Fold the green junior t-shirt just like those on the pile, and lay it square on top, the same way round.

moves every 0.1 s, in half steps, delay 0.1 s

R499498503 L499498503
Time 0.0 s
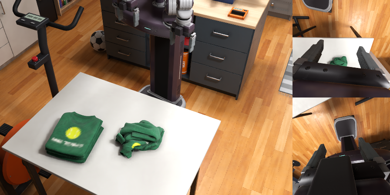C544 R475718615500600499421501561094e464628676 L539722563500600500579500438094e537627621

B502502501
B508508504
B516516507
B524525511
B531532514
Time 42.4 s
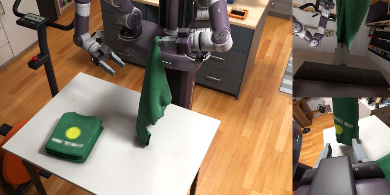C544 R466730531575538446442500419060e438644578 L507667493409524533466499406002e560631538

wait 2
R503500501500502500500 L498498501500496500500
R503500498502504499500 L494498497500492500500
R505500497503506501500 L488496495500486500500
R505500497501508502500 L484496493501482502500
R507500496501510502500 L483494489501478502500
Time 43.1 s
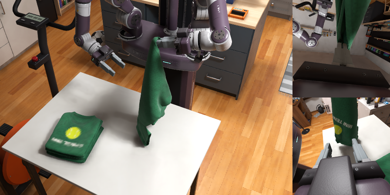C544 R466731530574538444439500420060e439644578 L506667492407524528471499404002e560630540

R510500492501510502500 L480494488500474500500
R510502490504512503500 L478494485498472501500
R509502491504514503500 L475494484498470501500
R509500491504514503500 L475492484500470500500
R510500492502512503500 L475492484500468500500
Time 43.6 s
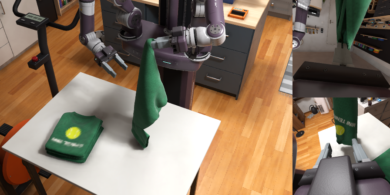C544 R469731528567541438431501427060e443642578 L500666488403523507493499400002e559628548

R511502491501512502500 L477494483498468501500
R511502491504514503500e523496504 L477494483498468501500
R509502491504514503500e528496510 L480494484500468500500e499500528
R510500492502514503500 L480492484500468500500e502492536
R510500492502514503500 L480490484498468501500
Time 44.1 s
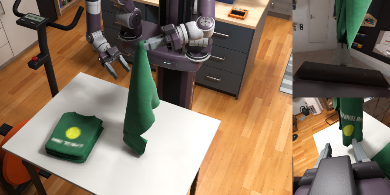C544 R471732525558544431423501436060e448641579 L493665483405523480521500402002e558627558

R510502492504512503500e523494501 L478492485498468501500
R510502490504512503500e526498506 L478494485500470500500e503502521
R510502490504514503500e526496506 L480494484500470500500
R510502492502514503500e526498506 L482492485498468501500e502498512
R508502493502512503500e524496507 L481492486498468501500
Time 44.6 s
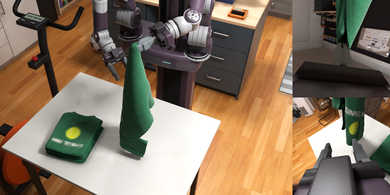C544 R474733522548547426416501446060e455639579 L487663478414522454547500412002e559626565

R508500493503512501500e524498507 L482492487498470501500e505500509
R508502493503512501500e525498509 L484494488499474503500e502498503
R508502493502510503500e523498508 L487492489499476503500e498498497
R507500496502508503500e518498508 L488494491500480500500e498500497
R505500497503506501500e515500510 L490496494500484500500e499500498
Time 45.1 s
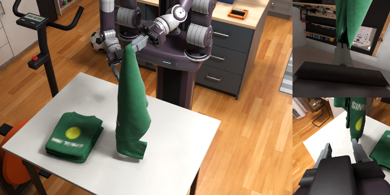C544 R476734519539549422410500456060e461639581 L482662474428520434567500426002e559626566

R503498498500504500500 L495496498500490500500
R502498499500504500500 L497498499
R501500502 L500498500
R501500502
hold
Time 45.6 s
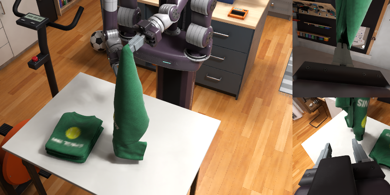C544 R477734519535550421409501459060e463639583 L480662473433521429573501432002e558626565

hold
hold
hold
hold
hold
